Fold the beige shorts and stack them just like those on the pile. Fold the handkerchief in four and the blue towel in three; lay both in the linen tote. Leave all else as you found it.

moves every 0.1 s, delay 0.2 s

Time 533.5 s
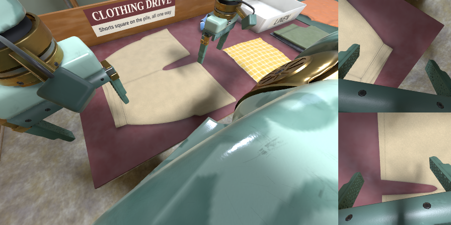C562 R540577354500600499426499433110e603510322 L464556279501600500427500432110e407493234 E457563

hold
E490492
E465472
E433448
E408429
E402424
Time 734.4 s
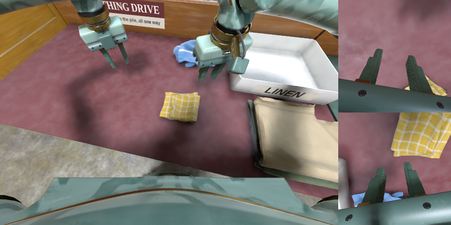C561 R530570320502599511404505472043e598529300 L457575343506600507590492543040e395523297 E500562

R509499515498487495500 L516501507506493495500
R510499516498487495500 L517502507505493496500
R511499517498487495500e498507502 L518503508505493496500
R511500518498487495500 L519502508505493496500
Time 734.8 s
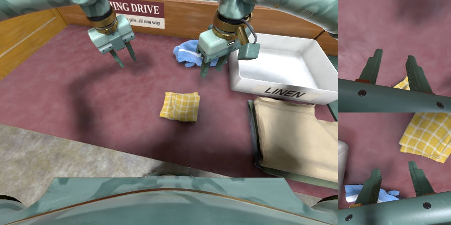C561 R534570326507599509412511454046e597529300 L464575347512598516584482551040e397524299 E500562

R512501519498487495500 L519502509505493495500
R512500519498487495500e498497501 L520503509506493495500
R513500520498487495500e499494500 L520503509506493495500
R513500521498487495500e497495501 L520503509505494496500
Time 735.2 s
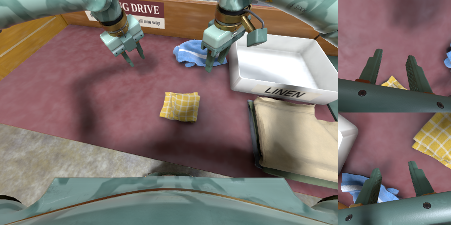C561 R539570334513599507424514437046e596531301 L472577350516596524577473558040e401526301 E500562

R513501521498487495500e496500502 L521503509505493496500
R512502521498487496500e496502502 L521504509505493496500
R513502521498487496500e496501502 L521503509505493495500
R513502521498487495500 L521503509506493495500
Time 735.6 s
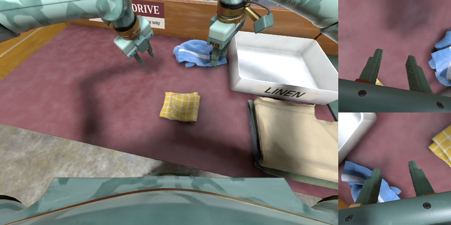C561 R544571343518598506438516423046e594530302 L481578354518593532568464564040e406527304 E500562

R513502521498487495500 L521504509506493495500
R512502521498487495500 L521504510505493496500
R512502521499487496500e494504503 L521503510505493496500
R512503521499486496500 L520503509505493495500
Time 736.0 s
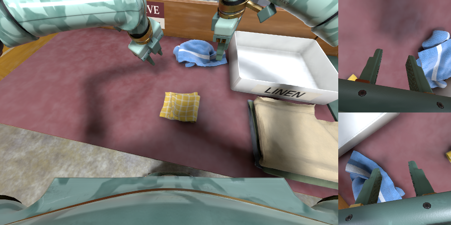C561 R550572353523597506455516412046e591532304 L490580358521589541559455567040e413530307 E500562

R512503521499486495500 L519504508506493495500
R512504520498487495500e491507504 L518504509506494496500
R511504519498487495500e492504503 L519504508505494496500
R511505518498487495500e492506503 L518503508505493496500
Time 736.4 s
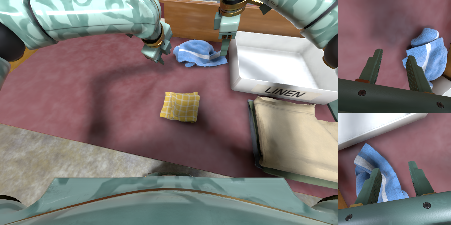C561 R556574363528596509477515404046e588535305 L499583363522583551548446569040e420532309 E500562

R510505517498487495500 L517503508505493495500
R509505516498487496500 L515503508506493495500e515503503
R509505515499487496500 L515504506506493496500
R508506514499487495500 L514503506505493496500
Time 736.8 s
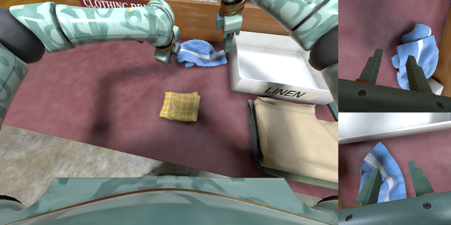C561 R560576370532594511497512401046e584538307 L507584367521578559537438569040e426534311 E500562

R508507513498487495500 L513504506505493496500
R506507511498487495500 L511503506505493495500
R505508509498487495500 L510503505505493495500
R504508507499487495500 L508504504505493496500
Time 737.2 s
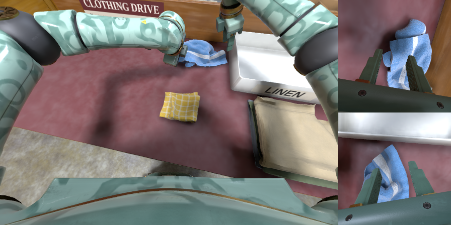C561 R563579376535592514515509402046e581542307 L512586369519573565527432568040e433536311 E500562

R503508504499487496500 L507504503505494496500
R501505502499492498500 L503502501504496497500
hold
L500500499
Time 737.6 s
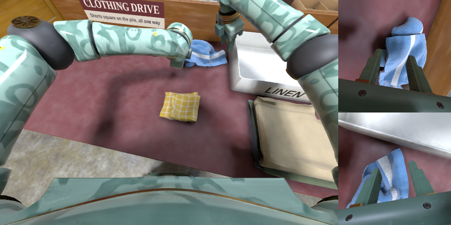C561 R565583379538591519534505406046e581545307 L515588371517567572515426565040e436540312 E500562

hold
R501500499500500500490
R501503499 L500502501
R502507499 L500505502
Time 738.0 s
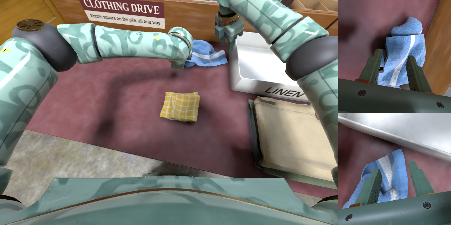C561 R565583379538591519534505406035e581545307 L515588371517567573515425565040e436540312 E500562

R503510499 L500509503
R504512499 L501510504
R504514498 L501511504
R504515498 L501512504
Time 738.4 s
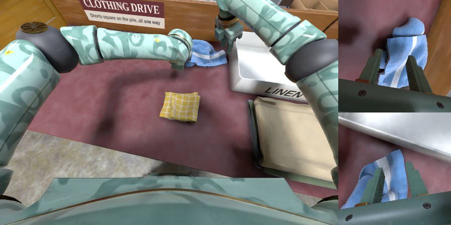C561 R566587379538591519534505406036e582547307 L515592373517567573515425565040e437542311 E500562

R504515499 L500511504500500501500
R504515499 L500511503
R504515498 L501509503
R503513498 L501507503
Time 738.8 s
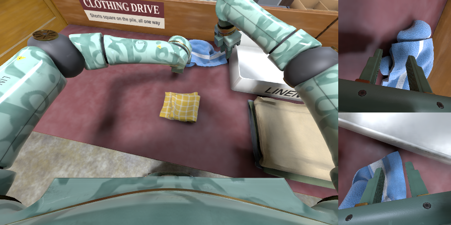C561 R568594378538591519534505406036e583551306 L515597374517567572516426565040e439545311 E500562

R503511499 L501503505
R502510499 L501501506
R501507501 L502500510
R500506502 L503500512
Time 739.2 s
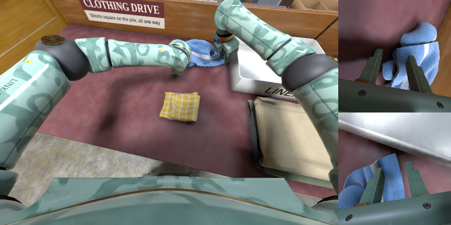C561 R569599378538591519534505406036e584554305 L516599376517567572516426565040e441546311 E500562

R499506503 L503500513
R499506503 L503501512
R499506503 L502501511
R498505502 L502501509
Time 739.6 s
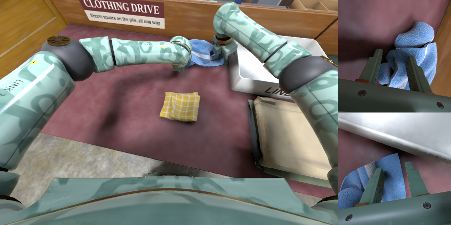C561 R569602379538591519534505406036e583555305 L517599382517567572516426565040e444547311 E500562

R499503502 L501501507
hold
hold
hold
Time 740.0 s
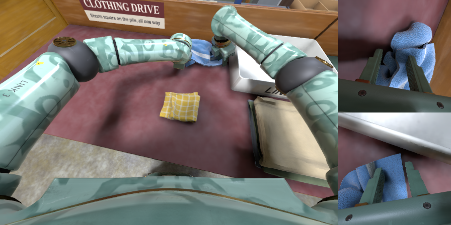C561 R568603380538591519534505406036e581555306 L518599384517567572516426565040e446547311 E500562

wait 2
R501500500
R501502500
R501503500
R501503501
hold
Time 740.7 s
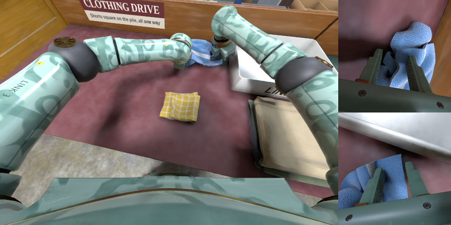C561 R569604380538591519534505406036e582555306 L518599384517567572516426565040e446547311 E500562

R501502500
R501503500 L500501501500500500500
hold
R501503501500501500493
R501503503
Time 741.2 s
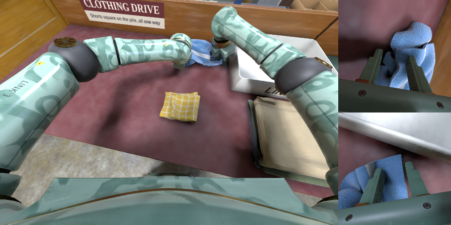C561 R569604380538591519534506406036e582555306 L518599384517567572516426565040e446547311 E500562

R500503504499500499493
R499503504
R499503503499500500493
R499503504
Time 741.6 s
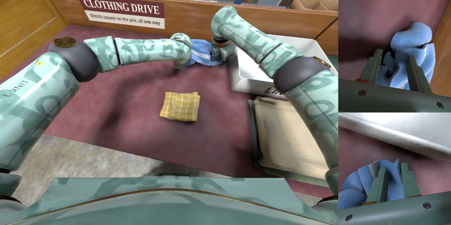C561 R568604381538590519534506406021e579555306 L518599384517567572516426565040e446547311 E500562

R499503504500500500495
R499503504
R499503503500500500495
R499503503
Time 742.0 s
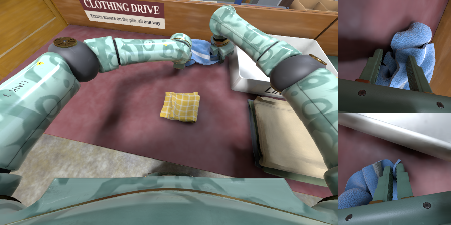C561 R568604383539590519534506406008e577554307 L518599384517567572516426565040e446547311 E500562

R499503502
hold
hold
R500504501
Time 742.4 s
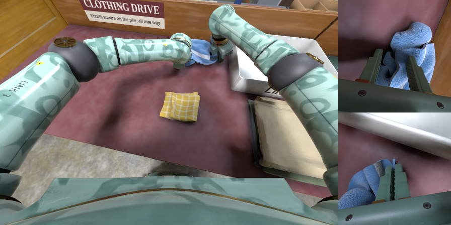C561 R568604384539590519533506406003e576554307 L518599384517567572516426565040e446547311 E500562

hold
hold
L500500500503500499489
L500499499505500498500
L500498499507500498500e494500500
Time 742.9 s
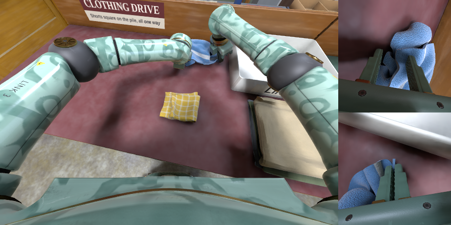C561 R568604384539590519533506406003e576554308 L518599384517567572516426565040e445548311 E500562

L500496498508500498500
L499496498508500498500
L499498498507500498500
L500499499
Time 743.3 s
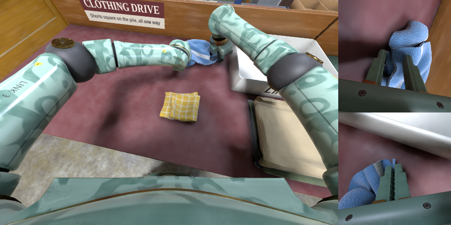C561 R568604384539590519533506406003e576554307 L518598383519559579513419557029e442548311 E500562

hold
hold
L501500502502500500507
L501500505503500500500
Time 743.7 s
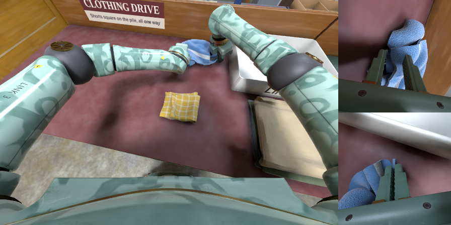C561 R568604384539590519533506406003e576554307 L517597383520554582512416553029e442549311 E500562

L502500507504500499500
L502500507504500499500
L501500507504500499500
L501500506504500500500
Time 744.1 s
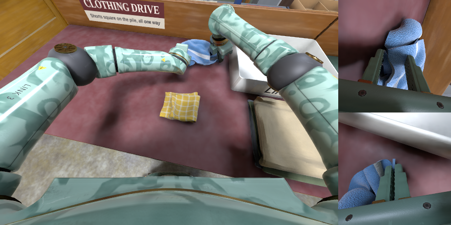C561 R568604384539590519533506406003e576554307 L518597385520550584511413549036e443551311 E500562

hold
L501500501
hold
hold
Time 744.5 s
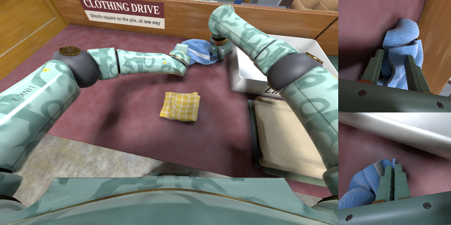C561 R568604384539590519533506406003e576554307 L518597387520547586511412545036e444552310 E500562

hold
L500497502500500499514
L501494504500500499526
L501493505
L501497504
L501496504
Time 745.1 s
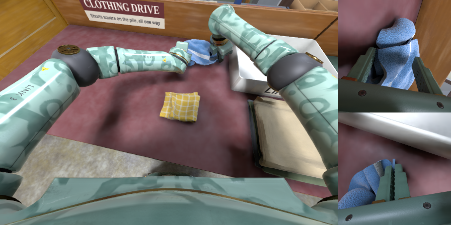C561 R568604384539590519533506406003e576554308 L519595388520547586511412546062e444551311 E500562

L500497502
L500495502
L500493503500500500496
L501492503
